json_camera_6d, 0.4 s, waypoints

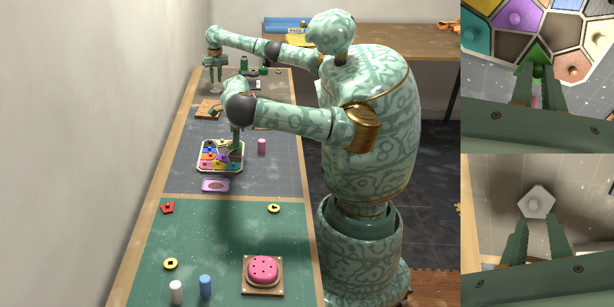R -68 -346 1955, 1 84 54, 95 -18 26, 25. L 21 -42 1503, 1 84 55, -7 -54 84, 13. Camera 847, -1 -84 -55
{"right": {"position": [-0.068, -0.346, 1.955], "rotation": [-0.315, -0.512, 0.799, 0.949, -0.179, 0.260], "gripper": 0.025}, "left": {"position": [0.021, -0.042, 1.503], "rotation": [-0.998, 0.042, -0.054, -0.068, -0.544, 0.836], "gripper": 0.013}}

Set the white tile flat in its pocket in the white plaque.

{"right": {"position": [-0.070, -0.340, 1.964], "rotation": [-0.315, -0.523, 0.792, 0.949, -0.178, 0.260], "gripper": 0.025}, "left": {"position": [0.021, -0.042, 1.503], "rotation": [-0.998, 0.041, -0.053, -0.067, -0.542, 0.838], "gripper": 0.000}}
